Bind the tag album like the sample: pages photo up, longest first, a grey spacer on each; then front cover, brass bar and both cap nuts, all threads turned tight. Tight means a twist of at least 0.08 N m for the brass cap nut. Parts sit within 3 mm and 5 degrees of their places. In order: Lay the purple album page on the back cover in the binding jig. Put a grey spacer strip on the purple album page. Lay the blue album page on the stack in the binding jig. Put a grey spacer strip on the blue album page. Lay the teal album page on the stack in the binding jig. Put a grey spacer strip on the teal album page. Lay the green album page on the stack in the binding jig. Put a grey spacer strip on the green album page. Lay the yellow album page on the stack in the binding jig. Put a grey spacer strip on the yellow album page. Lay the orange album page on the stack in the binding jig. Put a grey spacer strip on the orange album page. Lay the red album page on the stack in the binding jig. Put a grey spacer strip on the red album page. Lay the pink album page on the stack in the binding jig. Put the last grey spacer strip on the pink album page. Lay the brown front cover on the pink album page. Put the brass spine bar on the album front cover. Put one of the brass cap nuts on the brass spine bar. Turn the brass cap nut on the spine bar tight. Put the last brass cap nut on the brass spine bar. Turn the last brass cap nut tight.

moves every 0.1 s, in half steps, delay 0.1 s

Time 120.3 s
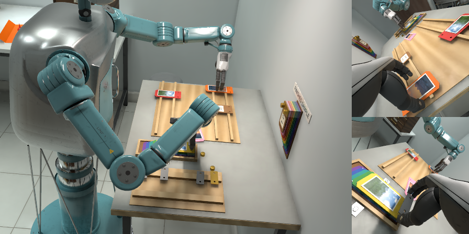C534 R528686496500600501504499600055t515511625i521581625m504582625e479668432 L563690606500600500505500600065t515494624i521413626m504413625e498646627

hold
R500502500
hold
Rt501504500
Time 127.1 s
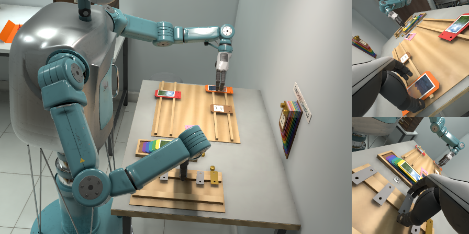C534 R520691466500600501505499600055t515512625i521582626m504582626e461665414 L563690606500600500505500600065t515494624i521413626m504413625e498646627

R521456584
R523470595
R522486594
R518498580
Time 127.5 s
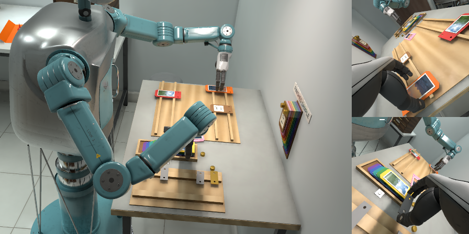C534 R524682482500600500505500600055t515512625i521582626m504582626e473665423 L563691606500600500505500600065t515494624i521413626m504413625e498646627

R514504559
R508512535
R504516514
R501512503
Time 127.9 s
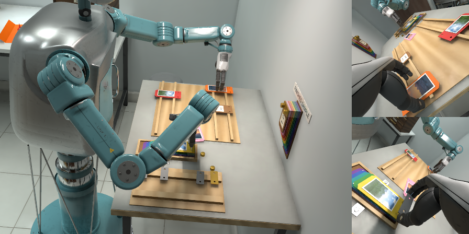C534 R527683495500600500505500600055t515512625i521582626m504582626e480666432 L563691606500600500505500600065t515494624i521413626m504413625e498646627

hold
hold
hold
R500502500
R501504498
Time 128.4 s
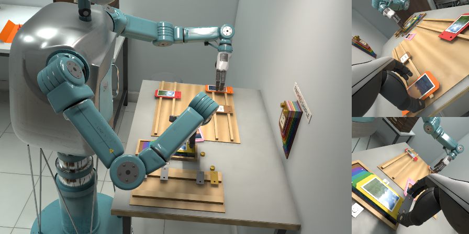C534 R527684496500600501505499600055t515512625i521582626m504582626e479667432 L563691606500600500505500600065t515494624i521413626m504413625e498646627

R501506498
hold
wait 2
R499502502500498500500
hold
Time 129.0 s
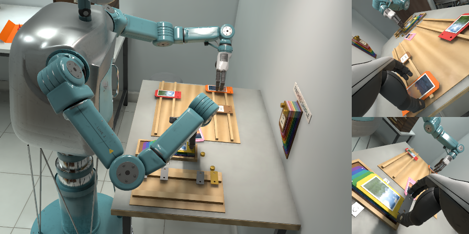C534 R528685496500600501505499600055t515512625i521582626m504582626e479667432 L563691606500600500505500600065t515494624i521413626m504413625e498646627

R500502500500498500500
R500502500
R500504500
R500506500
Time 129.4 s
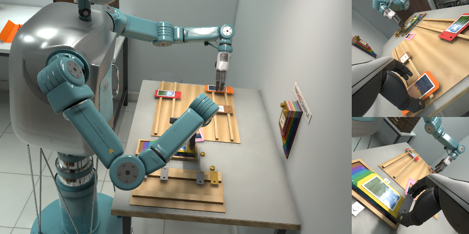C534 R527686496500600501504499600055t515512625i521582626m504582626e479667432 L563690606500600500505500600065t515494624i521413626m504413625e498646627

hold
hold
hold
R500504500
R500508500
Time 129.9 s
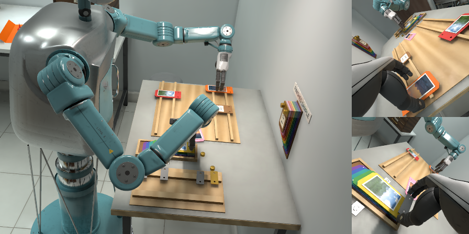C534 R527686496500600501504499600055t515512625i521582626m504581626e479667432 L563691606500600500505500600065t515494624i521413626m504413625e498646627

R500512500
R500514500
R500516500
R500516500t500504500i500497500m500498500
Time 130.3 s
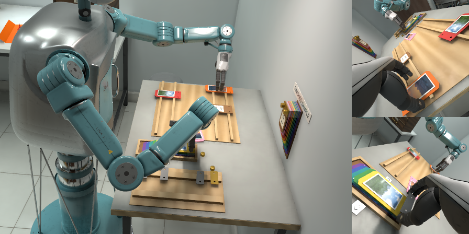C534 R527689496500600501504499600052t515513625i521580626m504580625e478668432 L563691606500600500505500600065t515494624i521413626m504413625e498646627

R500516500t499500500i500499500m500499500
R500514500t500496500i500503500m500503500
R500510500t500490500i500509500m500508500
Rt500489500i500510500m500509500
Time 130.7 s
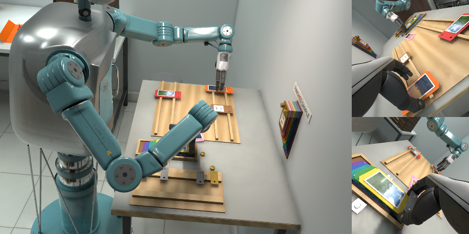C534 R527691496501600501504499600050t515514624i521579626m504580625e477669432 L563690606500600500505500600065t515494624i521413626m504413625e498646627

Rt500492500
Rt500498500i500501500m500501500
Rt500502500
hold
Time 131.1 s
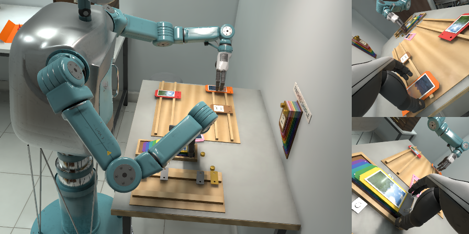C534 R527692496500600501504499600067t515506625i521588626m504587625e477670432 L563690606500600500505500600065t515494624i521413626m504413625e498646627

hold
R500496500
R500484500
R500468500
R501448498
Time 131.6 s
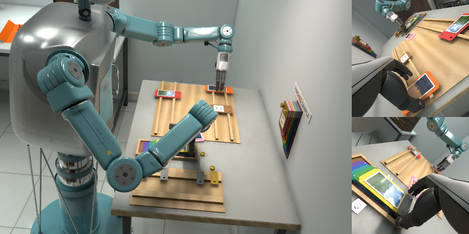C534 R527690496500600501504499600066t515507625i521588626m504587626e477669432 L563690606500600500505500600065t515494624i521413626m504413625e498646627

R502438489
R508456458
R515482427499502502500
R518500411501504503500
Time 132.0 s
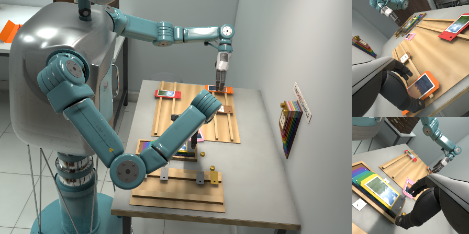C534 R529680490500600501504499600066t515507625i521588626m504587626e480665430 L563691606500600500505500600065t515494624i521413626m504413625e498646627

R516510410500504500500
R515522414500504500500
R515530423
R511530437500504500500
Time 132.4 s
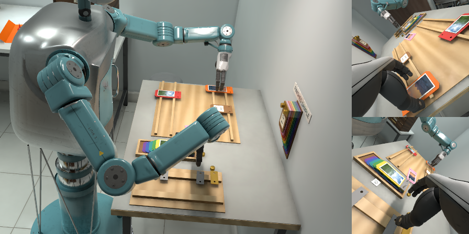C534 R532683471500600501507499600066t515507625i521587626m504587626e475662421 L563690606500600500505500600065t515494624i521413626m504413625e498646627

R509528452
R506524474498504499500
R502520489
R499512497
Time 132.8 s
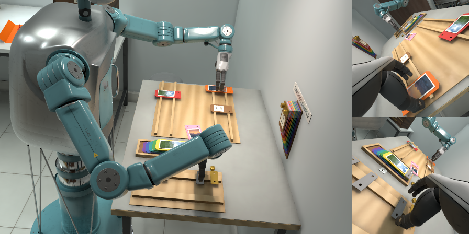C534 R534689462500600501509499600066t515507625i521587626m504587626e471662418 L563691606500600500505500600065t515494624i521413626m504413625e498646627

hold
hold
hold
L503516499
L505530499
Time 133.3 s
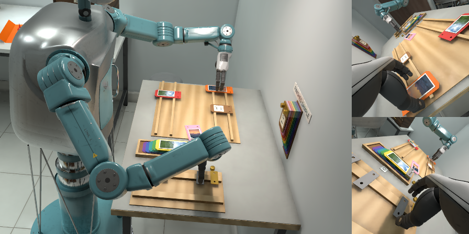C534 R534690462500600501509499600066t515507625i521587626m504587626e471662418 L563691606500600500505500600065t515494624i521413626m504413625e498646627

L504530498
L501520498
hold
hold
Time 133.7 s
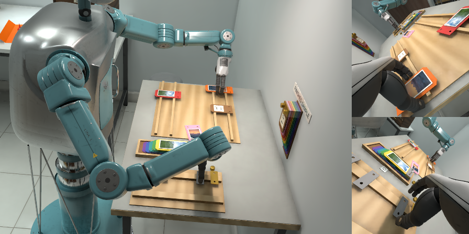C534 R534689462500600501509499600066t515507625i521587626m504587626e471662418 L563696606500600500505500600065t515494624i521413626m504413625e499647625

Lt500495500i500501499m500503500
Lt500493500i500503499m500505500
Li500504500m500505500
Lt500496500i500506500m500505500
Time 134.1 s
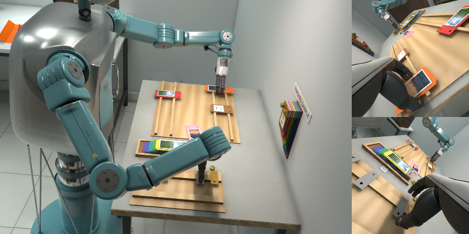C534 R534689462500600501509499600066t515507625i521587626m504587626e471662418 L563696606500600500505500600058t515489624i521415625m504417625e499648625

Li500503500m500501500
Lt500496500
Lt500495500i500501500
L500490500m500501500
L498476499i500502500m500502500
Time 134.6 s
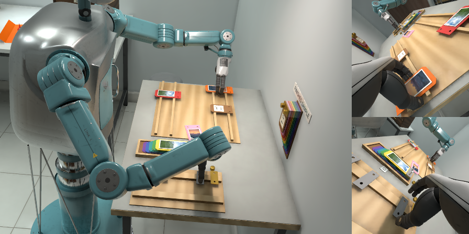C534 R534689462500600501509499600066t515507625i521587626m504587626e471662418 L563696606500600500505500600055t515488624i521417625m504417625e499648625

L493468484
L483468465
L472476437
L462486418
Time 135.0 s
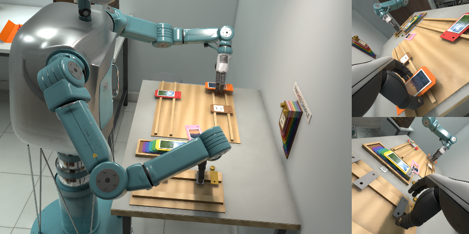C534 R534689462500600501509499600066t515507625i521587626m504587626e471662418 L562690602500600500505500600055t515487624i521417625m504417625e497648627

L458492409
L458494409
L458494409
L458492406
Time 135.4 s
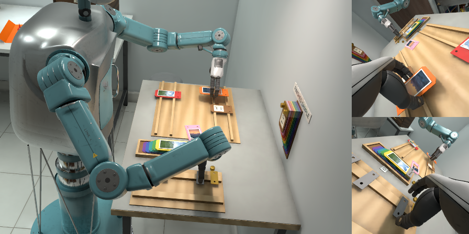C534 R534690462500600501509499600066t515507625i521587626m504587626e471662418 L553688584500600500505500600055t515487624i521417625m504417625e493655628

L458492406
L459492407498502499500
L458492409e508514475
L458494409
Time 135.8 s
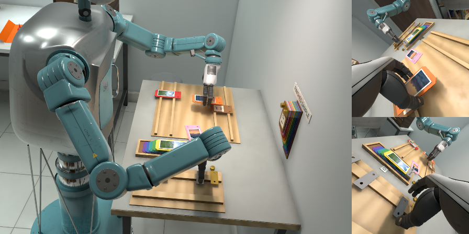C534 R534689462500600501509499600066t515507625i521587626m504587626e471662418 L544686563500600500505500600055t515487624i521417625m504417625e492660624

L459494407
L458492406
L458492409
L458492409
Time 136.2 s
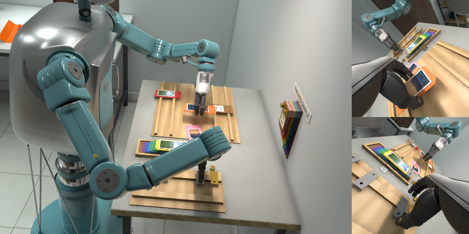C534 R534689462500600501509499600066t515507625i521587626m504587626e471662418 L535685543500600500505500600055t515487624i521417625m504417625e495663616

L459492407
L459492407
L458492409
L458494409
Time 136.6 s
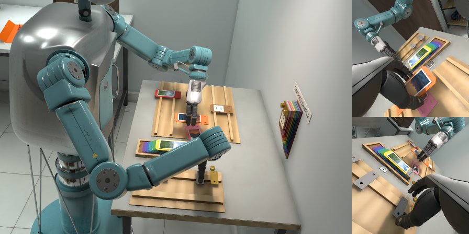C534 R534689462500600501509499600066t515507625i521587626m504587626e471662418 L526683523500600500505500600055t515487624i521417625m504417625e498665603

L459496411
L462498418500502500500
L469500431
L476502446
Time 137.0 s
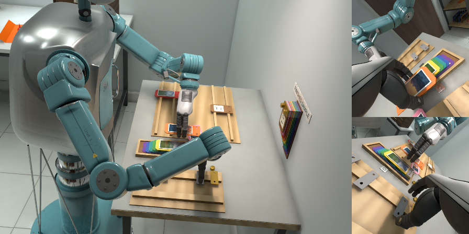C534 R534689462500600501509499600066t515507625i521587626m504587626e471662418 L518682504500600500506500600055t515487624i521417625m504417625e500665588

L486508469
L495512485
L499508495
L498504499
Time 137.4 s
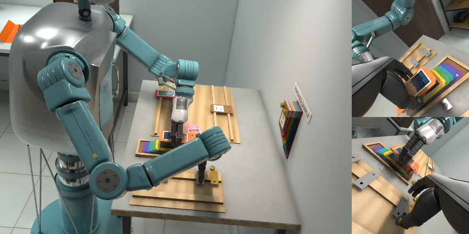C534 R534689462500600501509499600066t515507625i521587626m504587626e471662418 L514684496500600500506500600055t515487624i521417625m504417625e500665582

hold
hold
L502502501
L502504504
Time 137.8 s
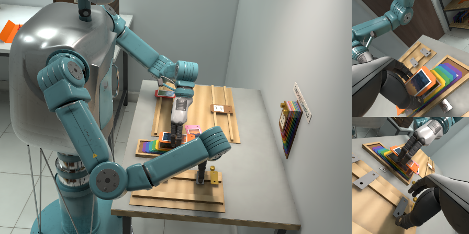C534 R534689462500600501509499600066t515507625i521587626m504587626e471662418 L514684496500600500506500600055t515487624i521417625m504417625e500665582

L501506503
L500506500
L500506500
L500506500
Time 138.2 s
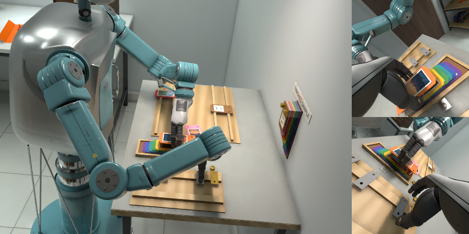C534 R534689462500600501509499600066t515507625i521587626m504587626e471662418 L514685496500600500506500600055t515487624i521417625m504417625e499666583

hold
hold
hold
L502506501
L502512501
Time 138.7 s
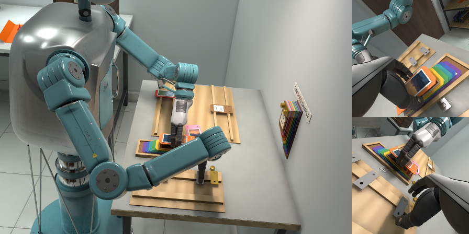C534 R534689462500600501509499600066t515507625i521587626m504587626e471662418 L514686496500600500506500600055t515487624i521417625m504417625e499666583

L500518500
L498520499
L500518500
L500514500t500497500
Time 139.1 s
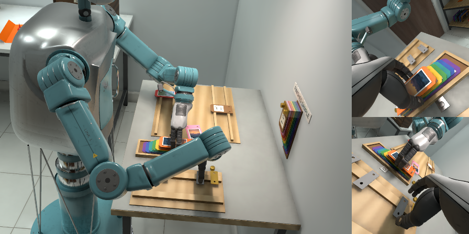C534 R534689462500600501509499600066t515507625i521587626m504587626e471662418 L514690496500600500506500600055t515487624i521417625m504417625e498668583

L500508500t500499500i500501500m500501500
Lt500501500i500499500m500499500
Lt500501500i500498500m500498500
Lt500502500i500497500m500497500
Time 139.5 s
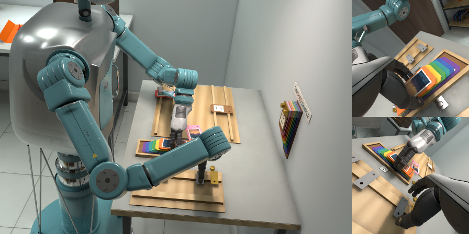C534 R534689462500600501509499600066t515507625i521587626m504587626e471662418 L514691496500600500506500600057t515488624i521417625m504417625e497668584

L500500500t500503500i500497500m500497500
Lt500504500m500497500
hold
Lm500499500
hold
L500496500
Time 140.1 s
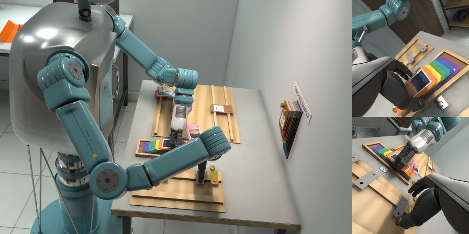C534 R534689462500600501509499600066t515507625i521587626m504587626e471662418 L514691496500600500506500600064t515492624i521414625m504413625e497668584

L500482500
L501462503
L499448513
L495448532
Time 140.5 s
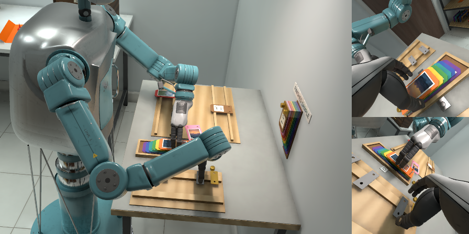C534 R534689462500600501509499600066t515507625i521587626m504587626e471662418 L514686497500600500506500600064t515493624i521414625m504413625e499667583

L494466566
L491488594
L490504608
L489508610
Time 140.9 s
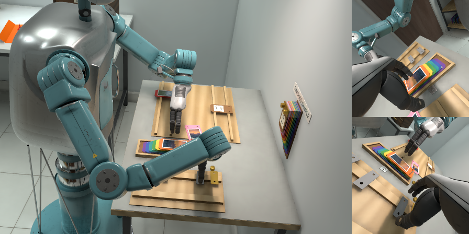C534 R534690462500600501509499600066t515507625i521587626m504587626e471662418 L513680513501600499506501600064t515493624i521413625m504413625e499666593

L489510610
L490512608
L490514608501498503500
L490512608
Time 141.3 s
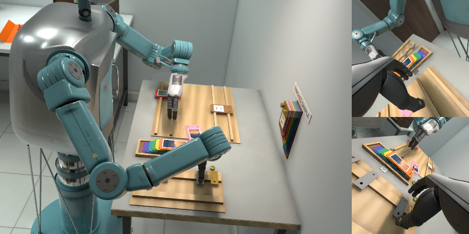C534 R534689462500600501509499600066t515507625i521587626m504587626e471662418 L511682536501600499506501600064t515493624i521413625m504413625e491667615

L490512608e436484590
L490512608
L490512608
L490512608
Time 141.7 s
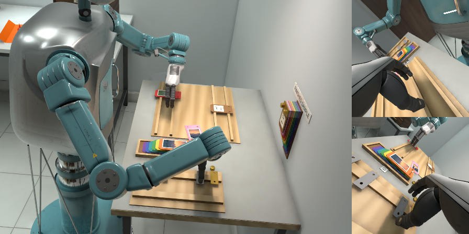C534 R534689462500600501509499600066t515507625i521587626m504587626e471662418 L508685559500600499505501600064t515493624i521413625m504413625e477664636

L490512605
L491510599
L492510581
L494510561
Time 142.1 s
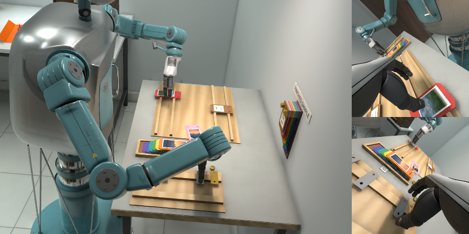C534 R534689462500600501509499600066t515507625i521587626m504587626e471662418 L506687581500600499505501600064t515493624i521413625m504413625e461652652

L497514537
L499518518
L499514506
hold
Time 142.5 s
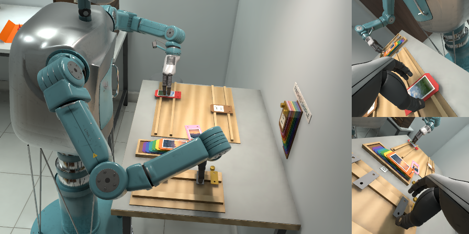C534 R534690462500600501509499600066t515507625i521587626m504587626e471662418 L506690588500600499505501600064t515493624i521413625m504413625e455645656

L500500500
hold
R500502500
R500516500
R500532500499500502500
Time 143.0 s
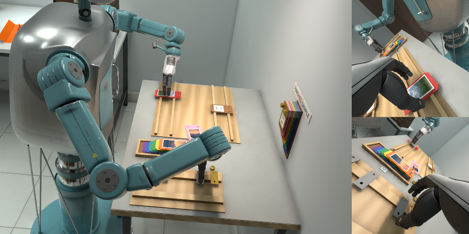C534 R534690462500600501509499600066t515507625i521587626m504587626e471662418 L506690588500600500505500600064t515493624i521413625m504413625e455645657

R500532500
R500524500
R500512500
hold
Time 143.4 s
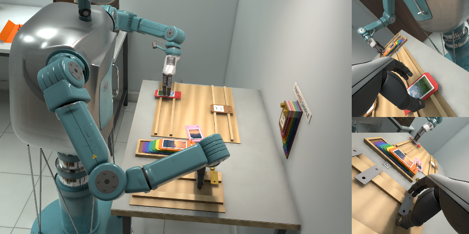C534 R534696462499600500509500600066t515507625i521587626m504587626e470664419 L506690588500600500505500600064t515493624i521413625m504413625e455645656

hold
Rt500504500i500497500m500495500
hold
Rt500504500i500497500m500495500
Rt500504500i500496500m500496500
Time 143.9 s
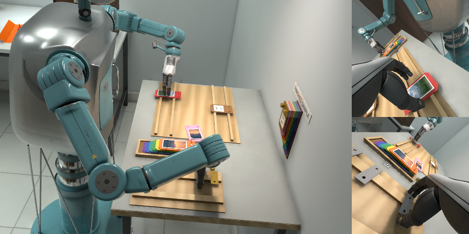C534 R534696462499600500509500600059t515510625i521585626m504583626e469664419 L506690588500600500505500600064t515493624i521413625m504413625e455645656

Rt500504500
Rt500499500i500496500m500499500
Rt500501500i500500499
Rt500504500i500499500m500498500
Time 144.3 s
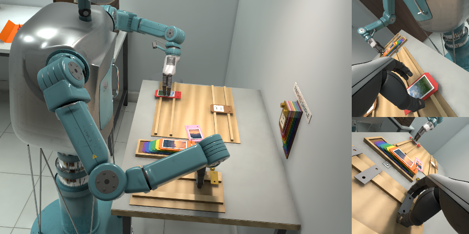C534 R534696462499600500509500600056t515510625i521582626m504581626e469664419 L506690588500600500505500600064t515493624i521413625m504413625e455645656

R500494500
R500486500i500498500m500498499
R499472506500498500500m500497499
R496460514
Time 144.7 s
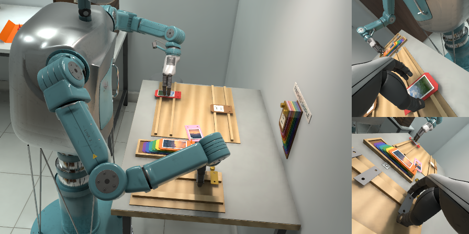C534 R534694462499600500509500600055t516511625i521582626m504581625e470664419 L506690588500600500505500600064t515493624i521413625m504413625e455645656

R494456534500498500500
R489458558500498500500
R486464575500498500500
R485472581500498500500e525512536
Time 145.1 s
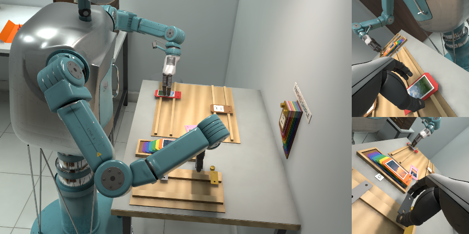C534 R532685471500600500508500600055t516511625i521581625m504581625e473662420 L506690588500600500505500600064t515493624i521413625m504413625e455645656

R484482583500498500500
R485492581500498500500
R486500571502496501500
R488506556
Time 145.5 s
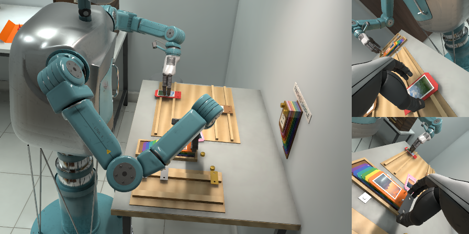C534 R529681489500600500506500600055t516511625i521581625m504581625e478665428 L506690588500600500505500600064t515493624i521413625m504413625e455645656

R492510537
R496514519
R500514504
hold
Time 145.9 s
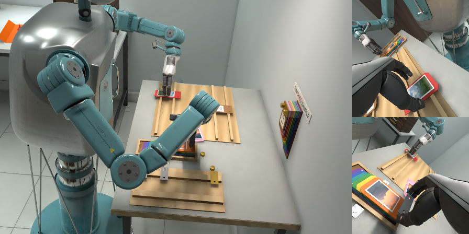C534 R527684496499600500505500600055t516511625i521581625m504581625e480667432 L506690588500600500505500600064t515493624i521413625m504413625e455645656

hold
R500500500498500499500
hold
hold
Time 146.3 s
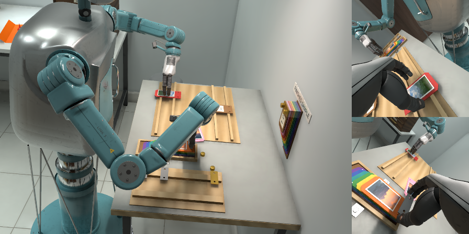C534 R527684496500600500505500600055t516511625i521581625m504581625e480667432 L506690588500600500505500600064t515493624i521413625m504413625e455645656

R500500500500498500500
R501502498500496500500
R501504498
R500504500
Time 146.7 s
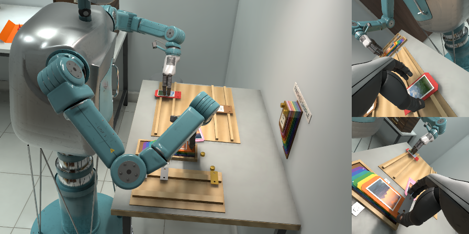C534 R527685496500600500503500600055t516511625i521581625m504581625e480667433 L506690588500600500505500600064t515493624i521413625m504413625e455645656

hold
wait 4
R500502500
R500504500
R500504500
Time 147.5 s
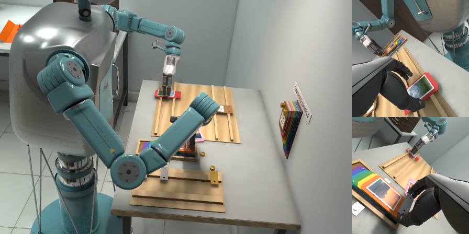C534 R527685496500600500503500600055t516511625i521581625m504581625e480667433 L506690588500600500505500600064t515493624i521413625m504413625e455645656

R500504500
hold
hold
hold
